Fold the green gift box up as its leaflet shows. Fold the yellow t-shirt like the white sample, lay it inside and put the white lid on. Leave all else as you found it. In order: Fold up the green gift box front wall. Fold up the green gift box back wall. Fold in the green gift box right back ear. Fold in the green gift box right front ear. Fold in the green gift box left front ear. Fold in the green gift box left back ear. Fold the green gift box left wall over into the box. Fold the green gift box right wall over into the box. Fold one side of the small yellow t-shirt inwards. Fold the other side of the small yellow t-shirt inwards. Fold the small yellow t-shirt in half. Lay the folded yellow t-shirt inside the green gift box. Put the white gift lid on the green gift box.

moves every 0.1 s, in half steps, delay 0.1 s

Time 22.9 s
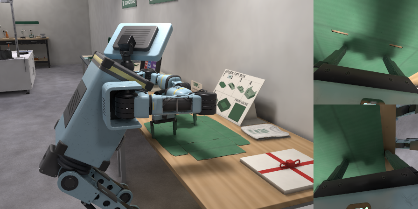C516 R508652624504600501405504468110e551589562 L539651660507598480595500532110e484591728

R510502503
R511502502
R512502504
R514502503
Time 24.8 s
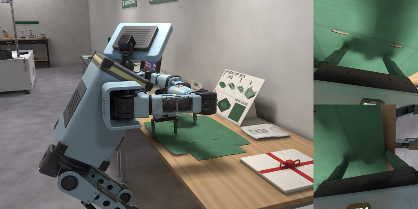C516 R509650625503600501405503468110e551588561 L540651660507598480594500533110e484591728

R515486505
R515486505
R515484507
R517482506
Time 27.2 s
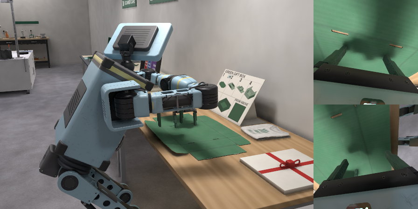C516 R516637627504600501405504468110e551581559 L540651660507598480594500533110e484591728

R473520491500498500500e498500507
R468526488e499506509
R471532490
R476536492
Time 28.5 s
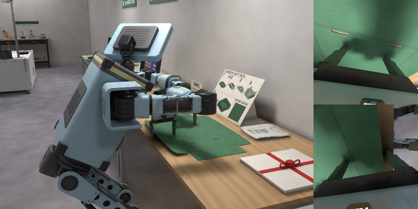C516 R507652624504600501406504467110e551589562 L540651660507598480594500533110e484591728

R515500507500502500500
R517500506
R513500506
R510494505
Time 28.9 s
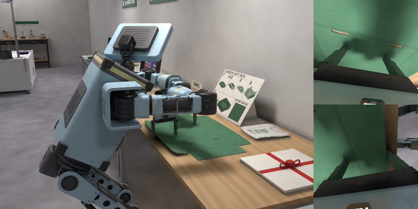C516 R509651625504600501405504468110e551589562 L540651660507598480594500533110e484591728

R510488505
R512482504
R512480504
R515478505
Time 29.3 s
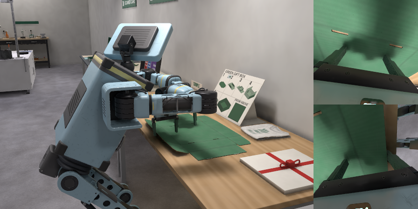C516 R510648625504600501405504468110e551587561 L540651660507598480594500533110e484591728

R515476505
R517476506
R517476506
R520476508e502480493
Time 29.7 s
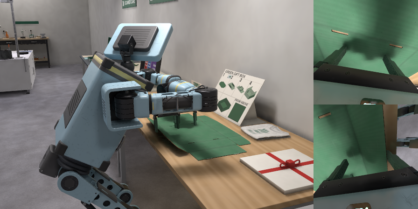C516 R513642626504600501405504468110e551584560 L540651660507598480594500533110e484591728

R524476508e500476494
R527478509
R527480509
R518488508
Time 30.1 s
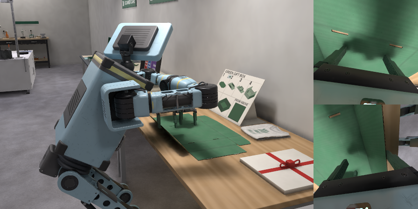C516 R517638627504600501405504468110e551580559 L540651660507598480594500533110e484591728

R510496505
hold
hold
R513498506
R520496508
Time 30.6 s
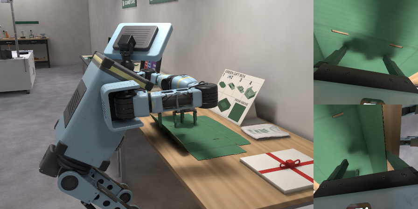C516 R518637628504600501405504468110e551580559 L540651660507598480594500533110e484591728

R529494510502500499500
R537496514
R540500515
R539504513
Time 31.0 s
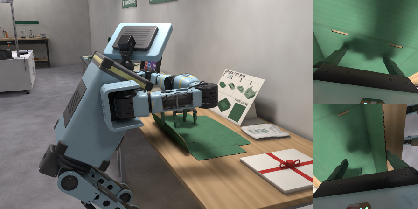C516 R522636629504600502405504468110e552580558 L540651660507598480594500533110e484591728

R539508513
R539510513
R536512512
R531512510
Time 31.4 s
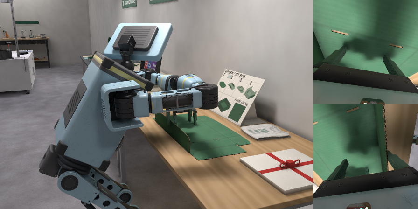C516 R530636632503600502405504468110e552581558 L540651660507598480594500533110e484591728

R526510507
R522508507
hold
hold
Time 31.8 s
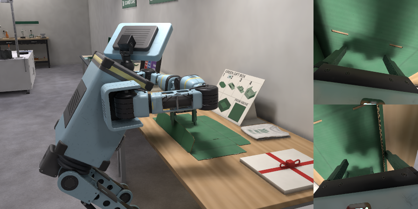C516 R534638633504600502405504468110e552582558 L540651660507598480594500533110e484591728

hold
R495500498
R482498492
R475496490
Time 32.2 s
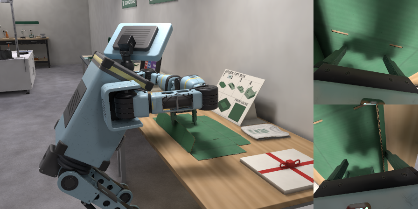C516 R534637633504600502405504468110e552582558 L540651660507598480594500533110e484591728

R478492491e499484498
R478488491e499482498
R478488493
R488492496
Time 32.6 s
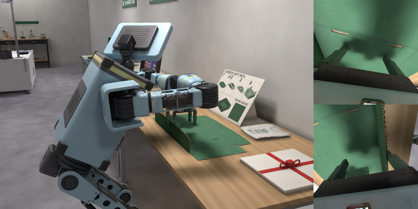C516 R528635631505600502405505468110e552579558 L540651660507598480594500533110e484590728

hold
hold
hold
R493502498
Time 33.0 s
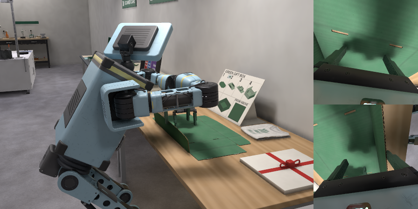C516 R526634630505600502405505468110e552579558 L540651660507598480594500533110e484590728

R481504494
R478504493498500501500
R481504494
R488504496
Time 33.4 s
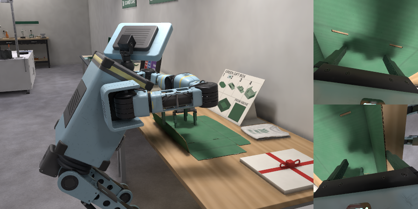C516 R521635629505600501405505468110e551579559 L540651660507598480594500533110e484590728

R497502499
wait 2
L496530500
L496522500
L496514500
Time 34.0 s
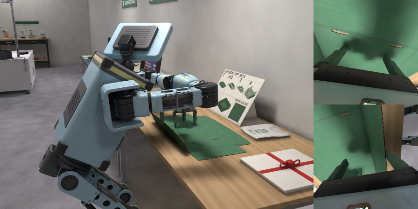C516 R520635628504600501405505468110e551579559 L540651660507598480594500533110e484590728

L496510500
L497508499500502500460
L497508499500502500460
L498508501500502500460
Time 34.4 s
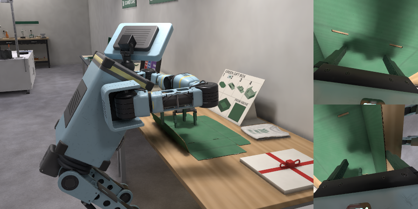C516 R521635629504600501405504468110e551579559 L540651660507598480595500533105e484590728

L498508501500502500460
L500508500500500500460
L501508502500500500469
L503506501
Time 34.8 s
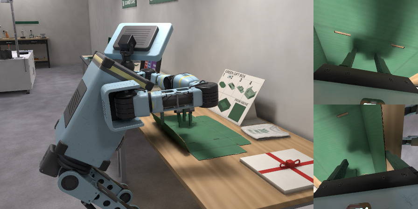C516 R521635629504600501405504468110e551579559 L539651660507598480595500532046e484590728

hold
L500504500
hold
hold
L500506500
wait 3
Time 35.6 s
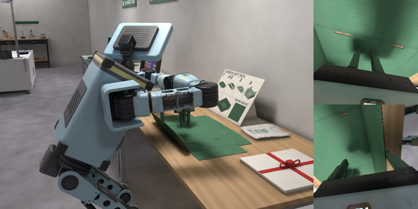C516 R521635629504600501405504468110e551579559 L539651660507598480595500532030e483591728

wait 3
L500508500
L500514500
L500520500
L500524500
L500528500
L500530500
hold
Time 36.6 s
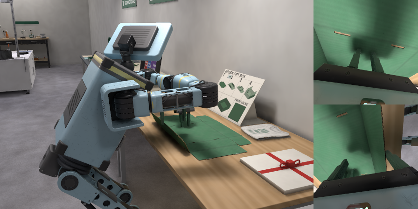C516 R520635628504600501405505468110e551579559 L539651660507598480595499532030e483591728

hold
hold
L500532500
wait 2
R519502506
R538502510
R548504510
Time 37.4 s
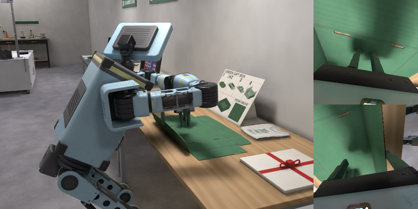C516 R524635629504600501405504468110e552579558 L539651660507598480595499532030e483591728

R550504509
R550506507
R547508506
R543512507
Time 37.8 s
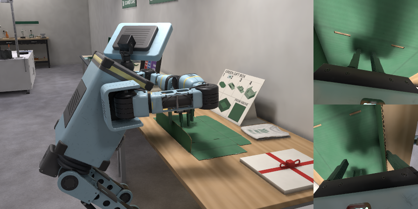C516 R532635631504600501405504468110e552580557 L539651660507598480595499532030e483591728

R540514511502500499500
R536518512
R535522513e500502504
R529524510e499504509
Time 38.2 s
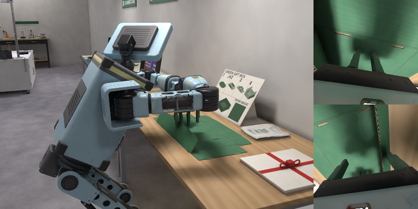C516 R540639633503600502405503468110e552582556 L539651660507598480595499532030e483591728

R527524509
R522524507
R519524506
R517520505
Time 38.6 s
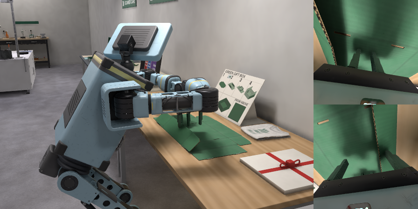C516 R543642634502600501405502468110e552584557 L539651660508598480595499532030e484591728

hold
hold
hold
hold
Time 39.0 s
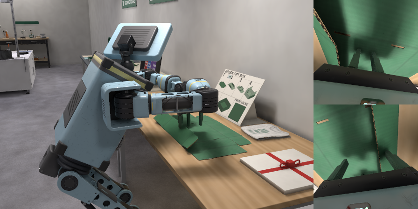C516 R543642634501600501405501468110e552585557 L539651660508598480595499532030e484591728

hold
R509508501501502491500
R506504500502502489500
R497494497
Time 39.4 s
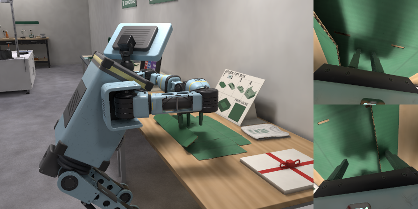C516 R543642634503600501405503468110e552584557 L539651660508598480595499532030e484591728

R485486493
R475484490500500496500
R471486490
R469488490
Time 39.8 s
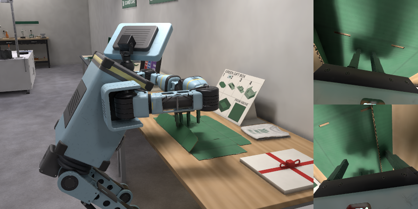C516 R539639632506600502405507469110e552582556 L539651660507598480595499532030e484591728

R469492490
R471492490
R473492491e499484498
R476494492e499488503
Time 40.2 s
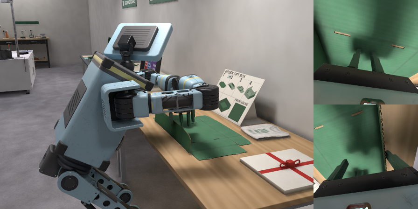C516 R532636630507600502405507469110e552581555 L539651660507598480595499532030e484591728

R480496492e499494503
R490500495
R500500500
L500530500
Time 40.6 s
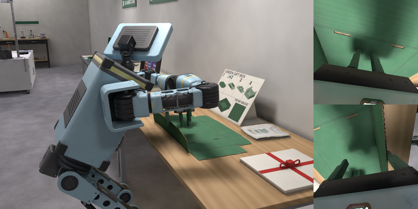C516 R528635628507600502405508469110e552579555 L539651660507598480595499532030e483591728

hold
R503498501
R500484500499500503500 L500522500
R500468500500498504500 L500514500501500502540
R512460504498498505500 L497506499500500500540
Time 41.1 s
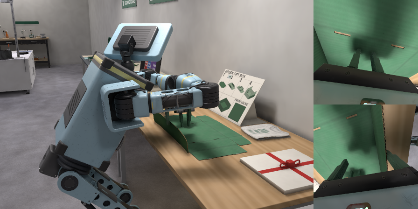C516 R528634628506600502405507469110e552578555 L539651660507598480595499532030e484591728

R529462509498500505500 L495500498500500500540
R550478514498500505500 L495498498498500501540
R566492518498500505500 L495498498500500500540
R573500520500500504500 L495498498500500500531
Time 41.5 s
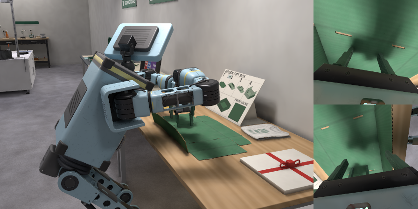C516 R534626630503600501405503468110e552576555 L538651659507598480595500532079e483591728

R575502519500500504500e499502509 L494500496
R573502520500500504500e498502518 L492500496
R574500522499500503500e496502525 L490500497
R569500519499500503500e496504523 L492500496
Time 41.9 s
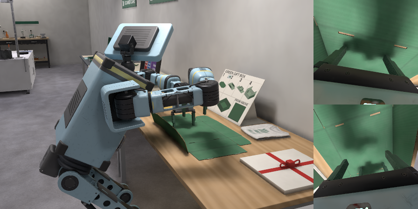C516 R552626634498600499405498468110e551577559 L536650659507598480595500532110e483591729

R559502516499500503500e495502527 L494500496
R545504511 L495502498
R533500509500500500500 L496500500
R517500505
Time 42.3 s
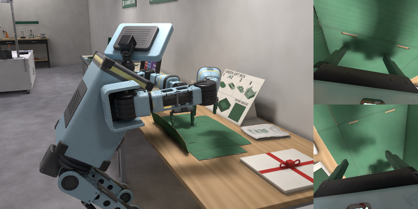C516 R563627637496600498405495468110e550577563 L535650658507598480595500532110e483591729

R505500502
hold
hold
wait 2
R497500499
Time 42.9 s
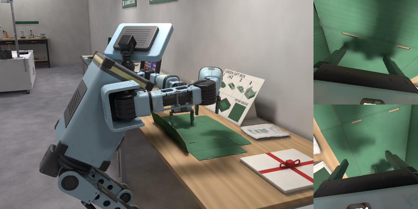C516 R566626638496600498405496468110e550577564 L535650658507598480595500532110e482591729

hold
hold
hold
L500504500
L500508500
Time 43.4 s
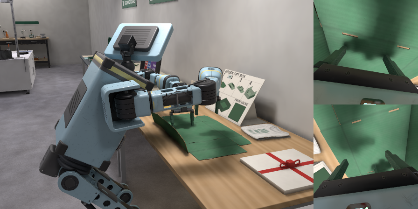C516 R565626638496600498405496468110e550577564 L535650658507598480595500532110e482591729

L500510500
L500514500
hold
L500512500
L497512499
L492512496
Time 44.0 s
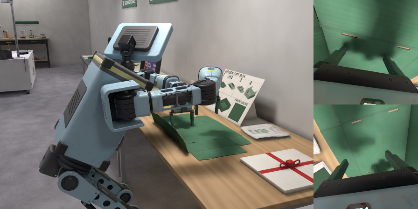C516 R565626638496600498405496468110e550577564 L535651658507598480595500532110e482591729

L483512494
L473512491
L466512489
L462512489
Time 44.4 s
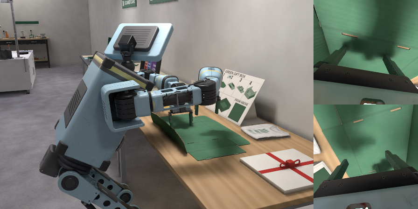C516 R565626638496600498405496468110e550577564 L533651657507598480595499532110e482591729

L461512487
L460512485
L461512487
L464512488
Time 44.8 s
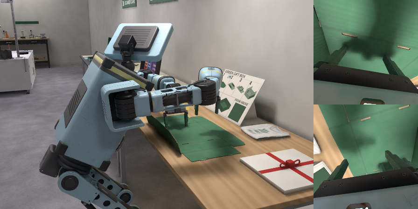C516 R565626638496600498405496468110e550577564 L524651654507598480595499532110e479592731

L469512490
L476512494
L483512495
hold
